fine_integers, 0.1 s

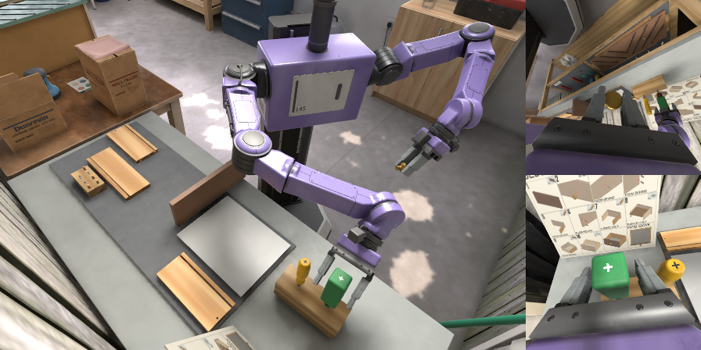R 678 -167 940, 48 -66 -57, -81 -59 -1, 74. L 394 183 965, 11 -61 -79, 95 -16 26, 30. Base. Camera 898 -419 1624, -64 20 -74, 26 96 4
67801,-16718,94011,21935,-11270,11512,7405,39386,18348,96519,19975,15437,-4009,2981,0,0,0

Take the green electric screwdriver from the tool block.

68040,-16964,93847,21944,-11261,11540,7405,39373,18370,96544,19972,15435,-4013,32,0,0,4
